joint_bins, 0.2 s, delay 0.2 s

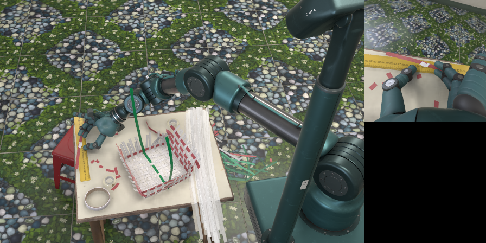R joints -38 81 57 -39 4 44, 542 670 28, -2 78 -63, 98 13 13, 40, tips 0 -30 145, 35 101 131, 12 28 147, -12 28 147, -35 102 130. Camera -636 563 1339, 67 -14 -73, -18 -98 2

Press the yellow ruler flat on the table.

128 129 127 128 128 128 83 128 128 128 128 128 128 128 128 128 128 128 128 128 128 128
